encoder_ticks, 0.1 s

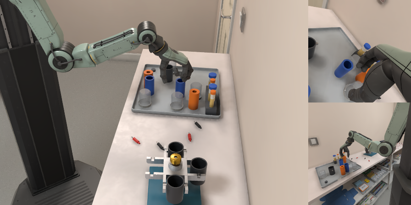R joints -58 12 101 9 -77 -15, 340 504 131, 1 0 -100, 29 96 0, 63, tips 20 15 149, 31 97 150, 8 97 150, -13 48 79. Torso joints 817. Base. Camera 1317 -233 883, -68 44 -58, 54 84 0
1392,2186,3197,2153,1170,1881,63,20,15,149,31,97,150,8,97,150,-13,48,79,817,0,0,2048

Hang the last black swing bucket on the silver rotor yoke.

1328,2187,3188,2145,1180,1892,62,20,15,149,31,97,150,8,96,150,-13,48,79,817,0,0,2048
